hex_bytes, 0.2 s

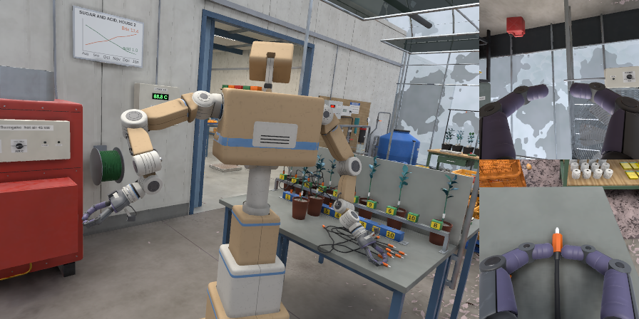R 665 622 1207, 50 57 -65, -80 1 -60, 8, tips 0 -14 129, 0 10 127. L -450 414 917, -75 51 -42, 49 0 -87, 25, tips 0 21 130, 0 -20 131. Base. Camera 625, 2 18 98, 100 -9 0

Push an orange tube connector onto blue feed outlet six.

8658007D1800800800FFF8007D3821800835830800800800800800800CDF800800800800800800800800800
